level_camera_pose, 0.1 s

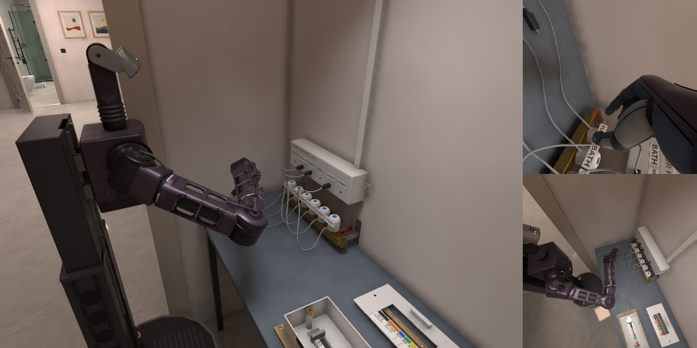R -16 559 1032, 60 75 30, -44 0 90, 15, tips 13 20 105, 13 59 105, 5 37 62, -8 34 55, -18 33 49. Base. Camera 746, -1 44 90, 100 2 0
R496640508560575530456500590015t500500500i500500500m500500500r500500500l500500500 B500500500

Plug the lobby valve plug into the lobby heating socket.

R490652504560575528458500591015m500501500l500499501
